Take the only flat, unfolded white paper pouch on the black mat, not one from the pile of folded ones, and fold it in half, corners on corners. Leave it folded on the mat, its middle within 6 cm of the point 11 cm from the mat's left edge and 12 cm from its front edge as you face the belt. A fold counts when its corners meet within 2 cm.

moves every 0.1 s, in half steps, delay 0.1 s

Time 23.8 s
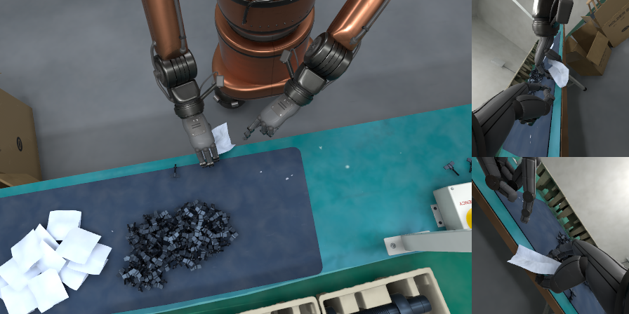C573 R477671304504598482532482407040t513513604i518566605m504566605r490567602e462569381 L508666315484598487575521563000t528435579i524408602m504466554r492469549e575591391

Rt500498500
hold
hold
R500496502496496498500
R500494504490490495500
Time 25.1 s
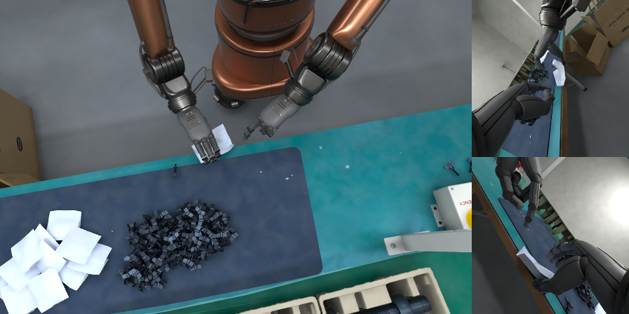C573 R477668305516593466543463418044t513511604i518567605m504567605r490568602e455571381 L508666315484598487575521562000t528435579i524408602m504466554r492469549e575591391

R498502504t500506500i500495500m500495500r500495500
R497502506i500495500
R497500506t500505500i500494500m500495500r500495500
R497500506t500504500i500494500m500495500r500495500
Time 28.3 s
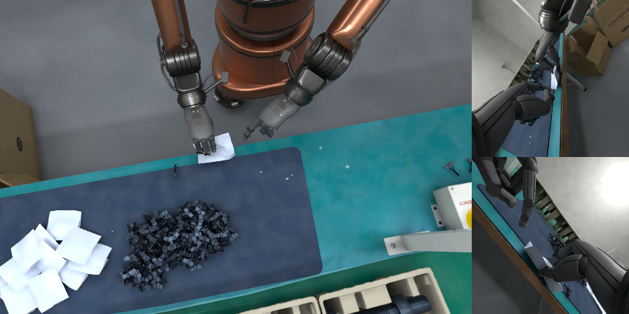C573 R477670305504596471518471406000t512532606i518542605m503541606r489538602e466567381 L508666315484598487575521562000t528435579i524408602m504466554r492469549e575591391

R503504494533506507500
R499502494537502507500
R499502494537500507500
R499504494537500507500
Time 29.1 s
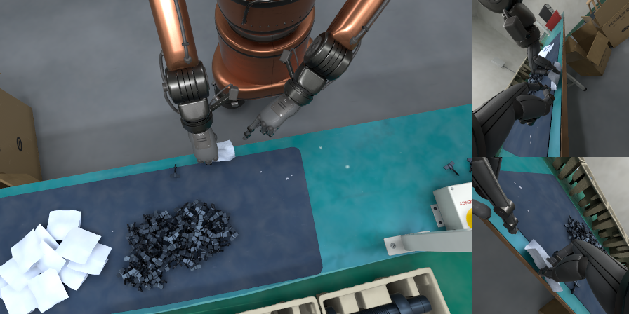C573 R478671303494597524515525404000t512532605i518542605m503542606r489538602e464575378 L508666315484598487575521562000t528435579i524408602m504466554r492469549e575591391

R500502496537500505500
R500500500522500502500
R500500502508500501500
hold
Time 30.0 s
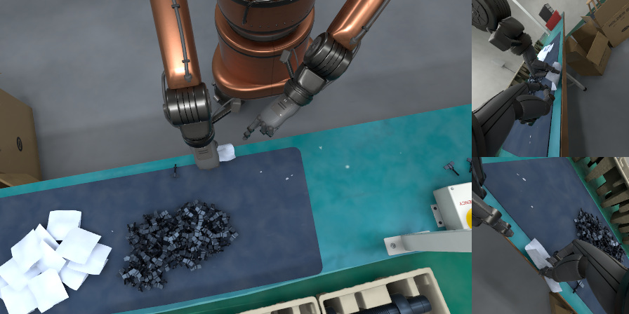C573 R477671303492594534516534407000t512532605i518542605m503541606r489538602e464578377 L508666315484598487575521562000t528435579i524408602m504466554r492469549e575591391

R499496508463496493500
R499498508463494493500
R499498508463494491500 L500500500
R499498508463494491500 L496504494498506504500
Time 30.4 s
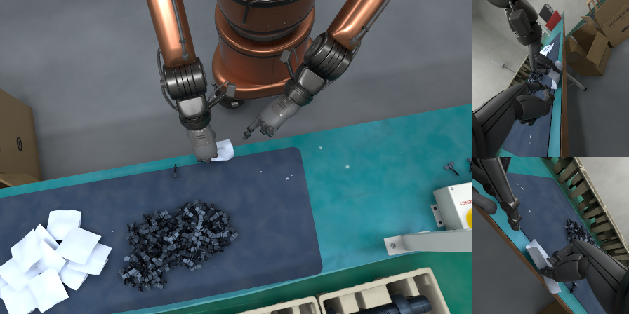C573 R477670304496600507520507402000t512532605i518542605m503541606r489538602e462569381 L508666315484598487575521562000t528435579i524408602m504466554r492469549e575591391

R499500506463494491500 L493508487495512508500
R500500504463494491500 L495512484493514509500
R501502506463496491500 L496510482493512509500
R499502506465498491500 L494510482493512511500
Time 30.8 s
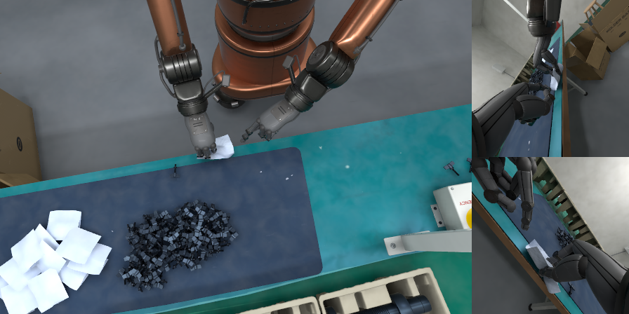C573 R477670305503598480524479405000t512532605i518542605m503541606r489538602e461568381 L507667312478596484579527555000t528435579i524408602m504466554r492469549e576603391

R498502504465498491500 L494510482493512511500
R498502504467498493500 L494510482495514510500
R500502504469498493500 L495510484495512508500
R500500502480500496500 L497508492497508506500
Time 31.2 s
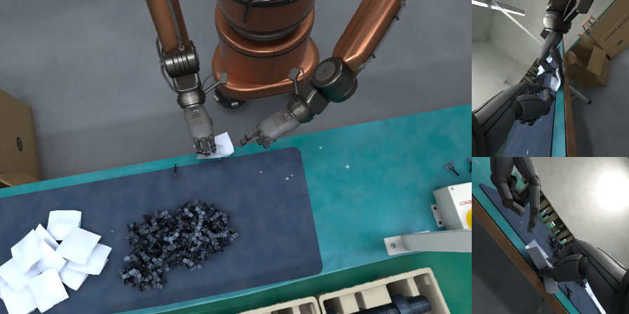C573 R477671305509590457523456413000t512532605i518541605m503541606r489538602e458573380 L505670308469594483581535546000t528435579i524408602m504466554r492469549e571615392

L498502498498502502500
hold
hold
R510498501 L517500507506494505500
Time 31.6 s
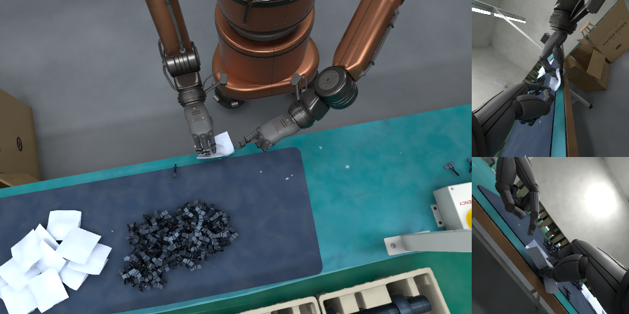C573 R477671305510587451522450416000t512532605i518541605m503541606r489538602e458574380 L505670308467593482581537544000t528435579i524408602m504466554r492469549e570616392

R522494502500498502500 L531500513513488511500
R539494505499498506500 L544504518517484515500
R547496506497498508500 L544508520517482517500
R547502506499498508500 L534508517515484517500
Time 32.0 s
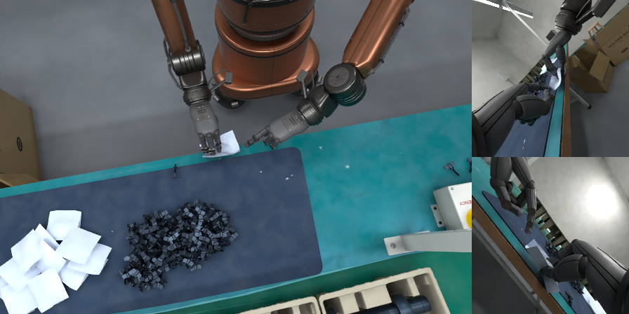C573 R483670306508587451525450417000t512532605i518541605m503541606r489538602e464573379 L512671311461591488574539555000t528435579i524408602m504466554r492469549e582617395

R541504507499498506500 L517508513513488513500
R529506506e530502497 L497508506509492507500
R516504503498500502500 L484508501504496504500
L486504501
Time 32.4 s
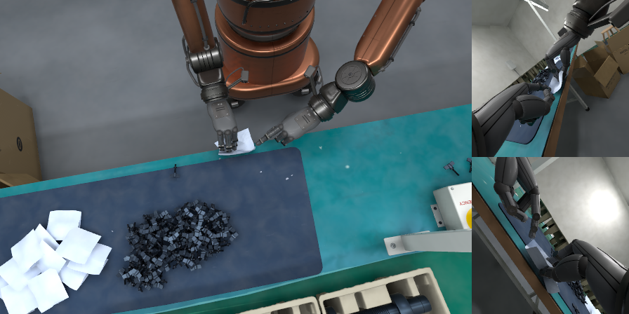C573 R490671307506586450528450418000t512532605i518541605m503541606r489538602e470573379 L514673313454589492566540564000t528435579i524408602m504466554r492469549e584619396

hold
hold
R500500500
L500500500
R502498498500504500500 L498506498
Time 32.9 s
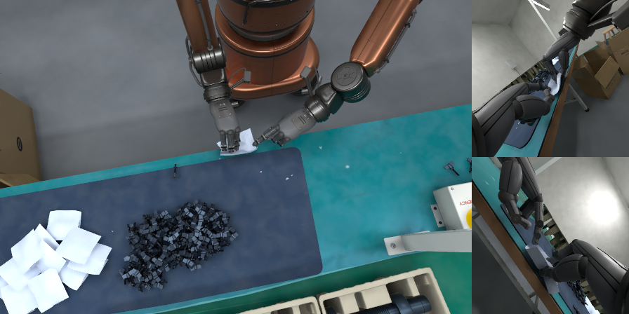C573 R491671307505586449528450418000t512532605i518541605m503541606r489538602e470573379 L513673313454588492565540564000t528435579i524408602m504466554r492469549e583619396

R502498498500510502500 L496514496502500500500
R502498498 L496516496
L496514498
L498508500
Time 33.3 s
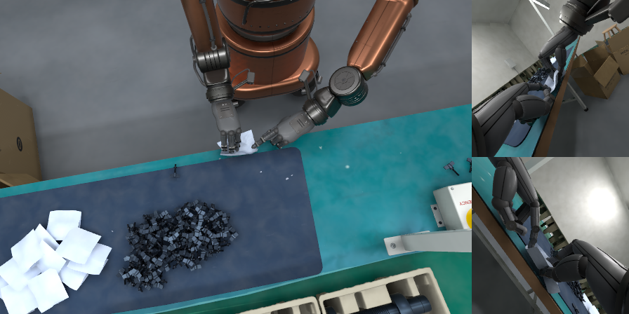C573 R491671306502586449525451417000t512532605i518541605m503541606r489538602e472573379 L512676312454588493565539565000t528435579i525408602m504466554r492469549e580621396

hold
hold
L500500500
Li499500499
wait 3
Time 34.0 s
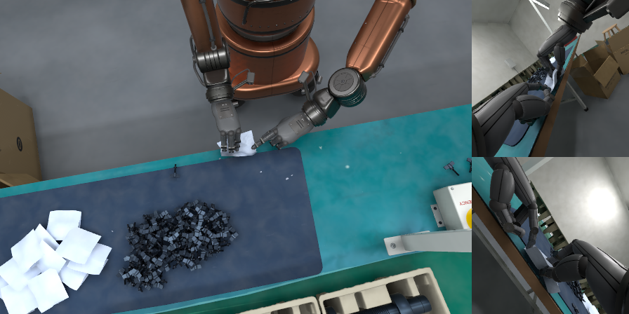C573 R491671307502586449525450417000t512532605i518541605m503541606r489538602e472573379 L512677312454588493565539565000t528435579i524407601m504466554r492469549e580621396

R500498502
Li500501501
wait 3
L500502500
hold
L500502502
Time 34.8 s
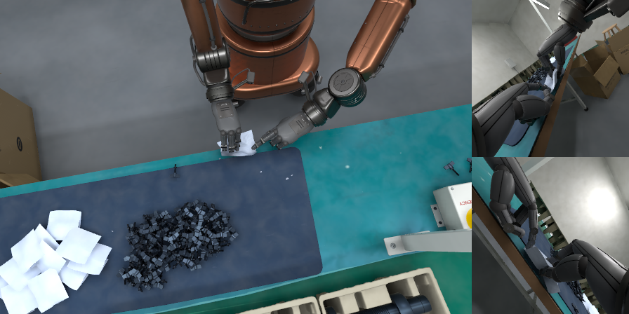C573 R491671307502586449525450417000t512532605i518541605m503541606r489538602e472573379 L512677312454588493565539565000t528435579i524408602m504466554r492469549e580622396

L500502502
L500502500
L500502500i500501500
hold
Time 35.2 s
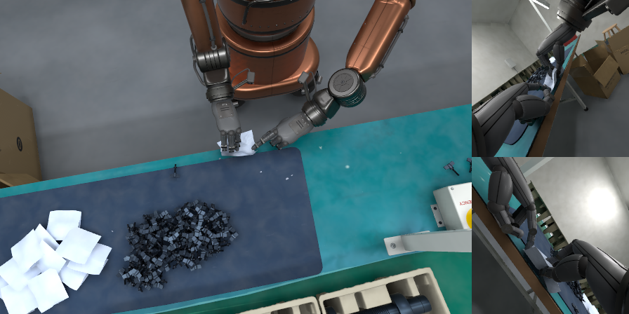C573 R491671307502586449525450417000t512532605i518541605m503541606r489538602e472573379 L512678312454588493565539565000t528435579i524407602m504466554r492469549e580622396

hold
Li500501501
hold
R498498502t505533483i498483492m501494496r499505502
R499500506t501506498i500508502m500516503r498521505 L500500500
R499500508t500470501i500532503m500536503r498543503 L500502500
R499500508t501457498i500543500m500545500r498545499 Li500501500
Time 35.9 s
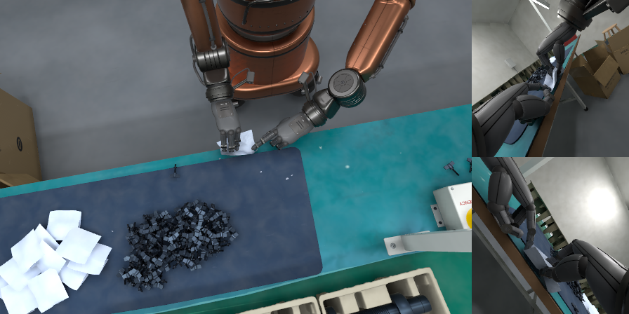C573 R491671307502586449525450417000t512534605i518545606m503547607r488549606e472573379 L512678312454588493565539565000t528435579i524408602m504466554r492469549e580622396

R499498506t501456496i499538497m500534497r501533495
R499496506t501476495i500523495m500518496r503514496
R499490506502502498500t500491498m500507498r503506498
R501484506504502498500 L500502500i499502501
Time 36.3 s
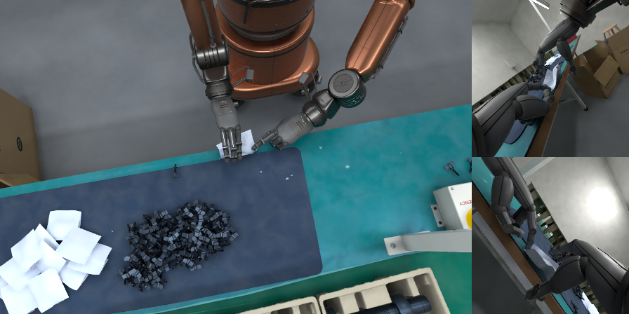C573 R490670309502586449524451417081t513490603i517584606m503588605r489589603e471571379 L512678312454588493565539565000t528435579i525407602m504466554r492469549e580622396

R503482508504502498500i500504499
R503484514504502498500
R505482516504502498500
R508484517504502498500
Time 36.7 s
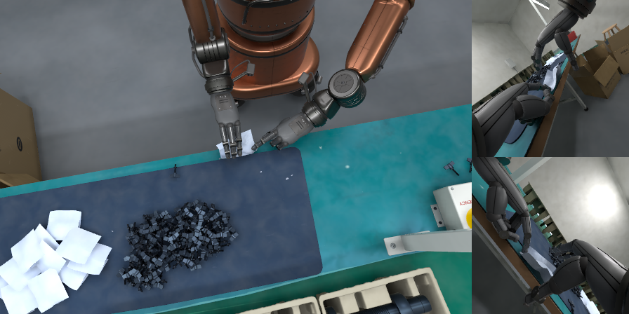C573 R491667311503588452522452415081t513489603i518588604m503589605r490590602e471567381 L512678312454588492565540565000t528435579i525407602m504466554r492469549e580623396

R506486518504502496500
R504490522504502496500
R504494526504504498500
R506498528504504498500
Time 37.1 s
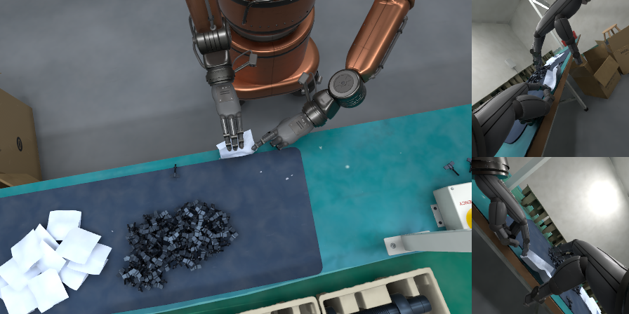C573 R492664315504589454519454413081t513489603i518589604m503589605r490590602e471563383 L512678312454588492565540565000t528435579i525407602m504466554r492469549e580623396

R504504528504502498500 Li498503501r500499499
R505508530504502498500
R502510528504502498500
R502514526504502498500
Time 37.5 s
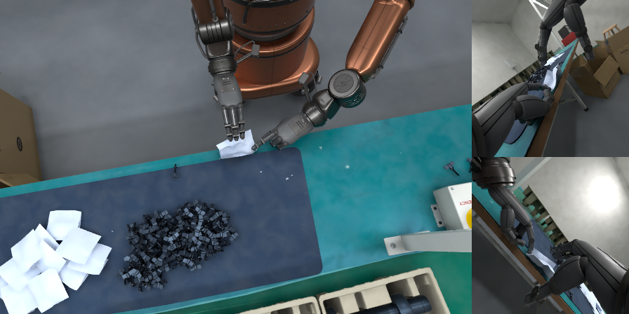C573 R493665322505590457517457411081t513489603i518589604m503589605r490590602e472562383 L512678312454588492565540565000t528435579i524408602m504466554r492468549e580623396

R500516524504502498500 Lr500501501
R500518520
R499518516
R499518512
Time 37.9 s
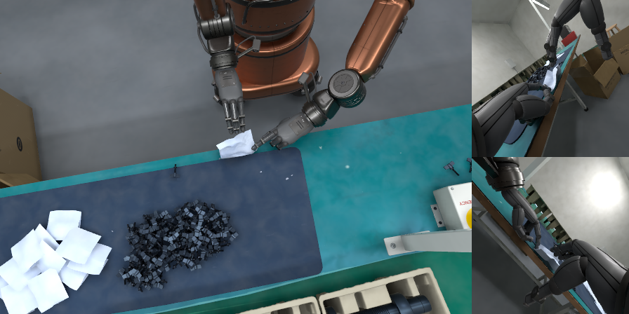C573 R493669327505591458515458411081t513489603i518589604m503589605r490590602e472564382 L512678312454588492565540565000t528435579i524408602m504466554r492469549e580623396

R499516510
R499512506
R499510506
R500508504
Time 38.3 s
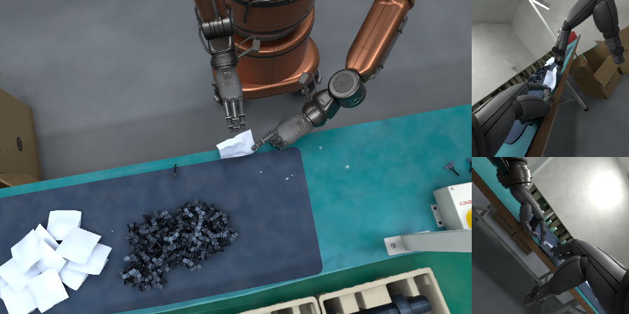C573 R493672329505591458515458410081t513489603i518589604m503589605r490590602e472567381 L512678312454588492565540565000t528435579i524408602m504466554r492469549e580623396

R500504504
R500502502
R498502504
R499504506
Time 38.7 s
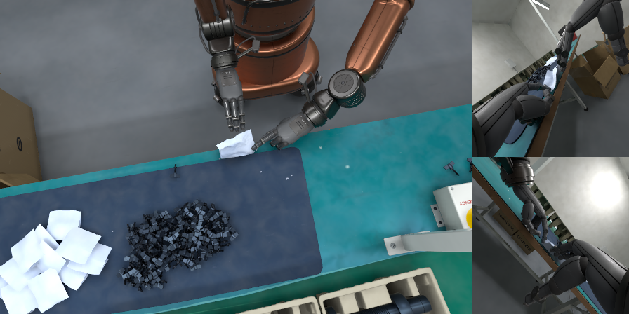C573 R493673329505591458515458410081t513489603i518589604m503589605r490590602e472567381 L512678312454588492565540565000t528435579i524408602m504466554r492469549e580623396

R499504506
hold
hold
hold
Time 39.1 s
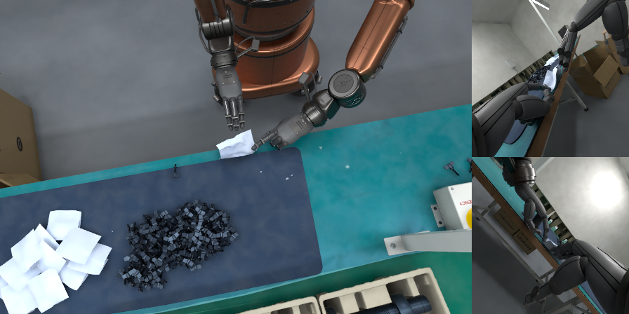C573 R492674330505591458515458410081t513489603i518589604m503589605r490590602e472568380 L512678312454588492565540565000t528435579i524408602m504466554r492469549e580623396

R501502488500494500500
R502504478498488500500
R504504476
R504502480500496500500 Li498503501
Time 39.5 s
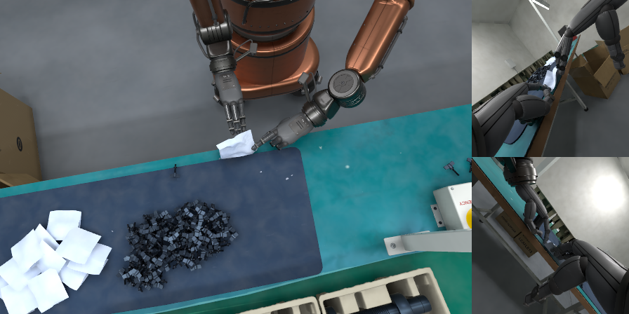C573 R493675327508590458520457412081t513489603i518589604m503589605r490590602e471569380 L512678312454588492565540565000t528435579i524408602m504466554r492469549e580623396

R505498484
R503496486
R503496486
R503496486
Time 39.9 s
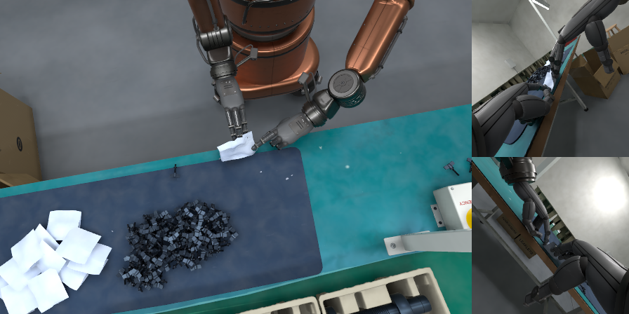C573 R494674323508591458521458412081t513489603i518589604m503589605r490590602e471569380 L512678312454588492565540564000t528435579i524408602m504466554r492469549e580623396

R503496488
R501498490 L500502500i499504501
hold
R500500498
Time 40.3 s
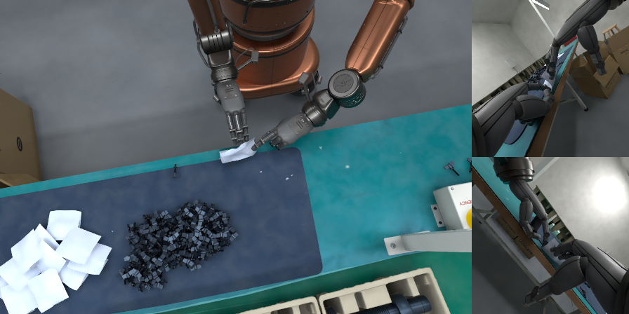C573 R494674321508591458521458412081t513489603i518589604m503589605r490590602e471569380 L512678312454588492565540565000t528435579i524408602m504466554r492469549e580623396

hold
hold
R498494498500492500500 L502502500500500496500
R498488498500484502500 L502500500501500494500
R500486496500488502500 L502500500501498492500
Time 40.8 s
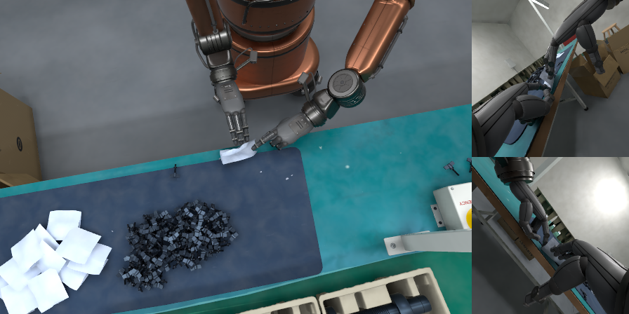C573 R494673321510591459526458413081t513489603i518589604m503589605r490590602e469568380 L512678312455589493566538565000t528435579i524408601m504466554r492469549e580622395

R505488494 L502500500501498492500
R509490489 Li498504502
R507496485
R505500484
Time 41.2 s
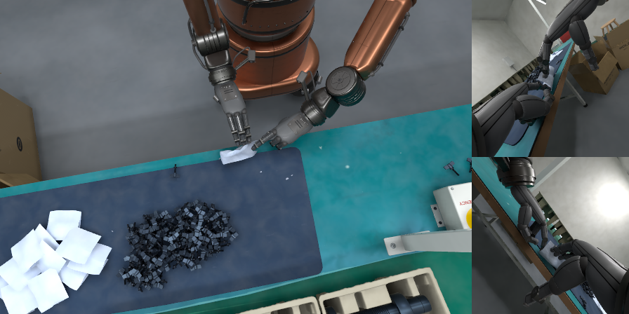C573 R495671319510591459528458414081t513489603i518589604m503589605r490590602e470567381 L512678312458590493567536565000t528435579i525407602m504466554r492469549e580620395

R505502486 L500502500
R505504486
R505506488
R503506494
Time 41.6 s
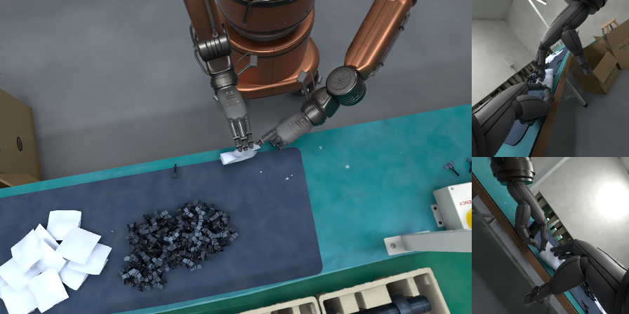C573 R496672316510591459528458414081t513489603i518589604m503589605r490590602e470569380 L512677312458590493567536565000t528435579i524407602m504466554r492469549e580619395

hold
Li497504502
hold
R500500498
R500504496502498498500 Li498505501
R497508494502498496500
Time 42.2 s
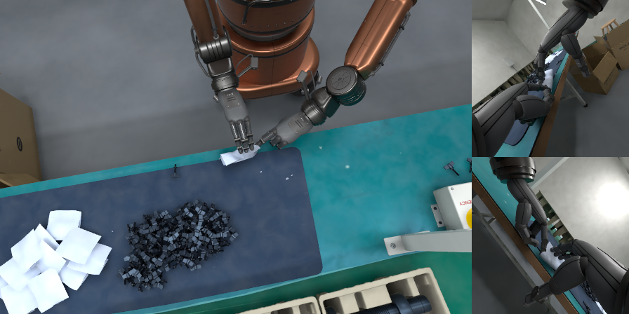C573 R497672315511591459528458414081t513489603i517589604m503589605r490590602e470570380 L512677312458590493567536565000t528435579i524408602m504466554r492469549e580619395

R497510494
R498510496500500498500
R498510496
R498508498
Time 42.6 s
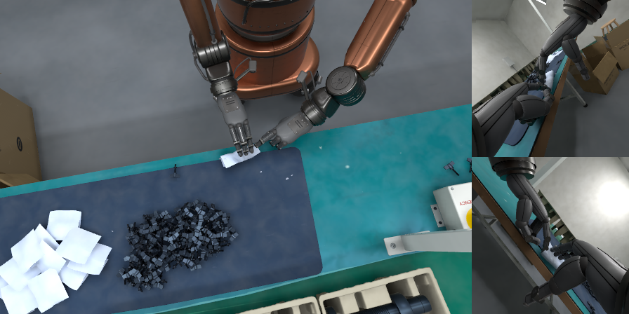C573 R496674314513591460527458414081t513489603i518589604m503590605r490590602e469572379 L512677312458590493567536565000t528435579i524408602m504466554r492469549e580619395

R500506500
R500502500
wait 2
R498502500 Li499504501
R498504500
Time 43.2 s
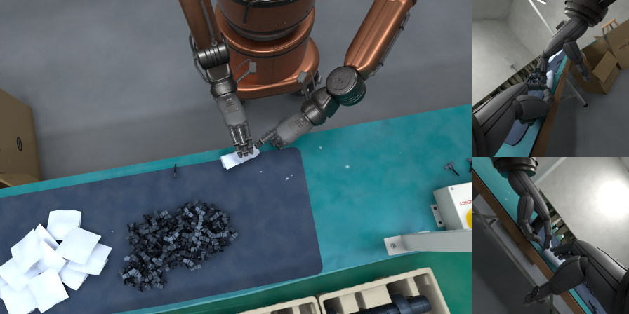C573 R496675314513591460527457414081t513489603i518590604m503590605r490590602e469573379 L512677312458590493567536565000t528435579i524408602m504466554r492469549e580619395

R498506500 L502502502
R498506500m500499501 L504500504i499504502
R498504502 L506498503i499505502
Ri500499501 L508498505i500504502
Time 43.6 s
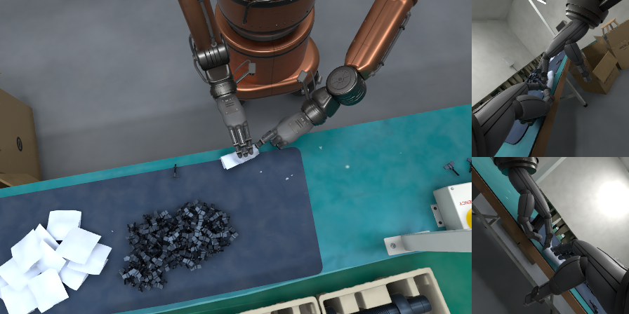C573 R496676314513590459527457414081t513489603i518590604m504591605r490590602e469574378 L513677313458591493567536565000t528435579i523409602m504466554r492469549e581619395

L513498507i500502501
Rm500497500 L515496507
R498502500 L514494505
L510492505i501500500
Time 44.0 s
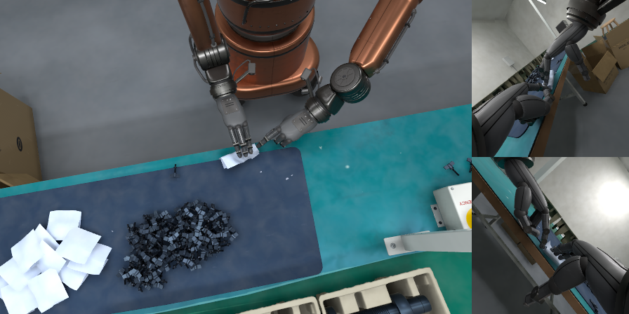C573 R496676314513590459527457414081t513489603i518588605m504590605r490591602e469574378 L515677314458591493567536565000t528435579i523410603m504466554r492469549e585618396

Rm499498501 L506492503i501498499
Li501497499
hold
hold
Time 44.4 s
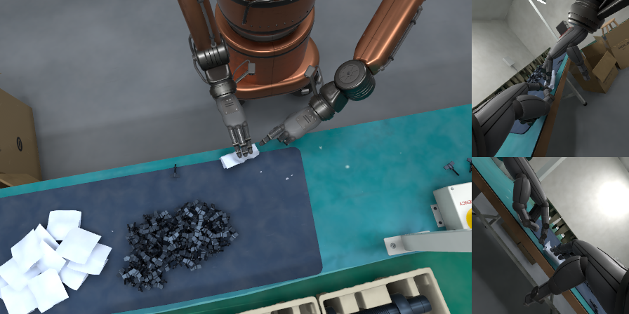C573 R496676314513590459527457414081t513489603i518588605m504590606r490591602e469574378 L517676314459591493567536565000t528435579i524408602m504466554r492469549e586617396

Ri500502499 L494492499
Rm499498500 L488486499
L482488498
L480494496
Ri500503499 L481500494
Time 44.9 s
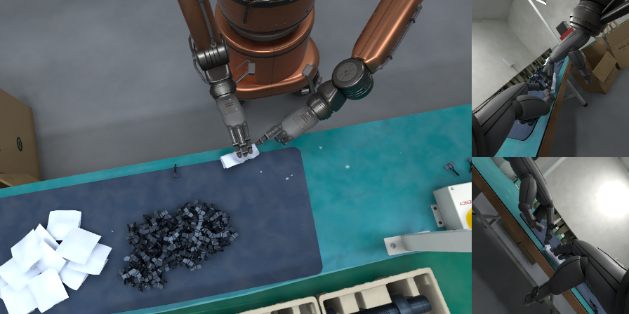C573 R496676314513590459527457414081t513489603i518587605m504590605r490591602e469574378 L514674314459591493567536565000t528435579i524408602m504466554r492469549e584615395

Rm498498500 L488504495
Ri500503499 L492508499
Ri500501500 L496510500
Ri500499500 L496510502
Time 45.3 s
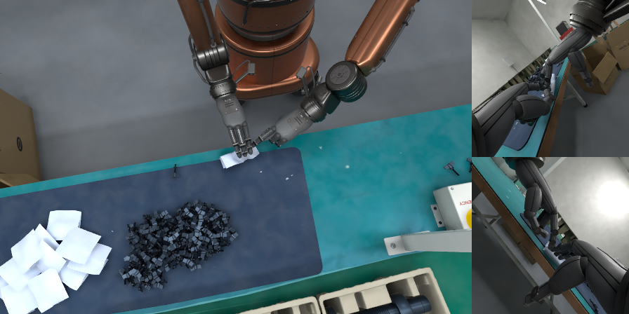C573 R496676314513591459527457414081t513489603i518590604m503590605r490591602e469574378 L511675313458591493567536565000t528435579i524408602m504466554r492469549e581617395

L498510502
Rm500498501 L498506502i500500499
hold
R500500500
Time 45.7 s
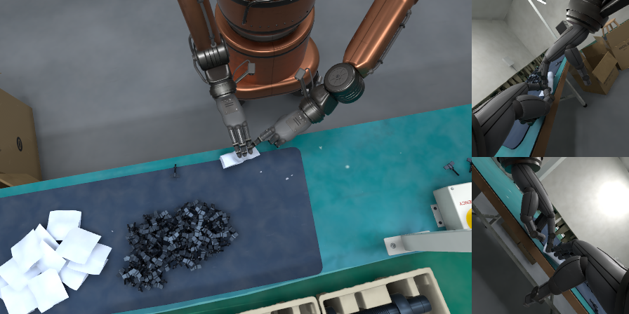C573 R496676314513591460527457414081t513489603i518589604m503589605r490591602e469574378 L511676313458591493567536565000t528435579i524408602m504466554r492469549e581618395

L500500500
Li499500501
Li499501501
hold
Rm500499500
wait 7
Rm501499500
Li500501500
hold
hold
hold
Rm500500501
hold
Li500500501
hold
hold
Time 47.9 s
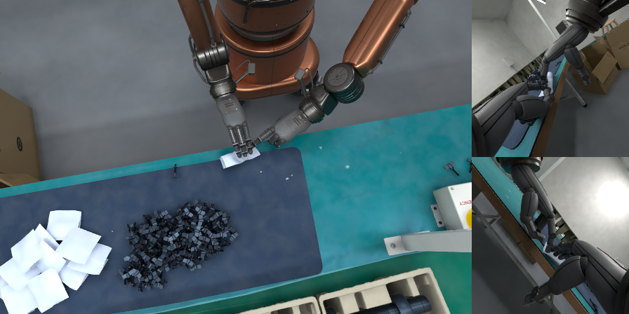C573 R496676314513591460527458414081t513489603i518589604m504590606r490591602e469574378 L511677313458591493567536565000t528435579i524408602m504466554r492469549e581618395

Rm500500499
Li500500499
Li501499499
hold
Rr499499500
hold
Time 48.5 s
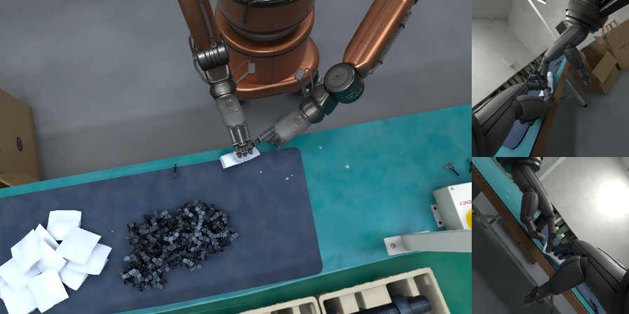C573 R496676314513591460527458414081t513489603i518589604m503589606r489590602e469574378 L511677313458591493567536565000t528435579i524408602m504466554r492469549e581618395

hold
Li499500500
Rm499499501r500499500
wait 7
Li500501500
Rm501500500
hold
Rr500501500
hold
L500500500
Rm499500499r500499500
Rr500499500
Rm499499500
hold
hold
hold
hold
Li499500501
hold
hold
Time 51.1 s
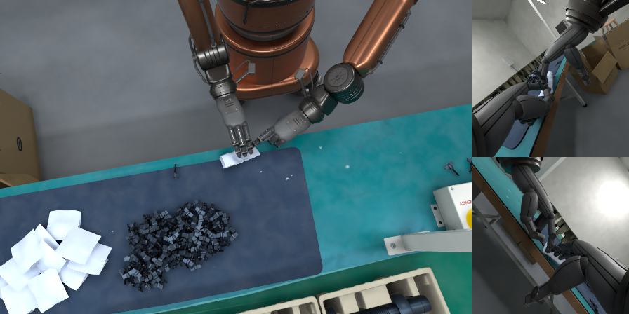C573 R496676314513591460527458414081t513489603i518589604m503590605r489590602e469574378 L511677313458591493567536565000t528435579i524408602m504466554r492469549e581618395

hold
hold
hold
Rm500500501 Li500500499
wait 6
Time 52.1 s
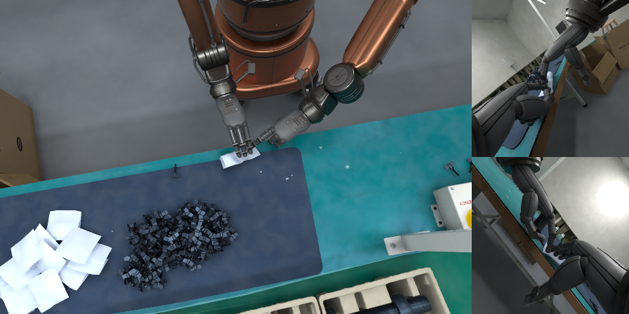C573 R496676314513591460527458414081t513489603i518589604m503590605r489590602e469574378 L511677313458591493567536565000t528435579i524408601m504466554r492469549e581618395

hold
Rm500499499
hold
Li500500501
hold
Li500501501
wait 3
Rm500500501
Li500500499
hold
hold
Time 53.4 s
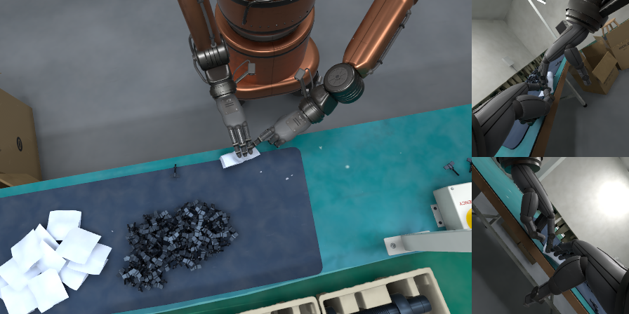C573 R496676314513591460527458414081t513489603i518589604m503590605r489590602e469574378 L511677313458591493567536565000t528435579i524408602m504466554r492469549e581618395

hold
hold
hold
hold
Li500501501
hold
Rm499500500
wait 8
Rm500500499
hold
hold
hold
hold
hold
Rm500499501
Li500500499
hold
hold
R502500502500506500500
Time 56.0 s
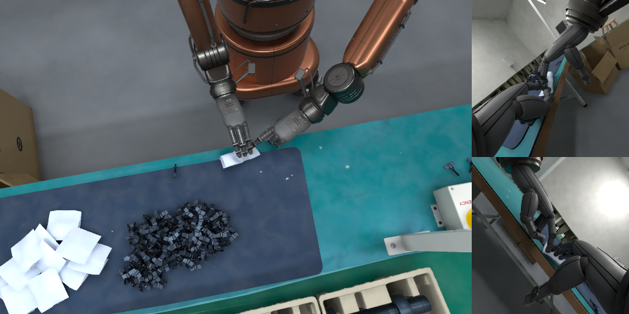C573 R496676314513591460527458414081t513489603i518589604m503590605r489590602e469574378 L511677313458591493567536565000t528435579i524408601m504466554r492469549e581618395

R504500504500514500500 Li500500501
R506500503500516500500
R504500504502514500500 L500500500
R502500504502510500500 L500502500
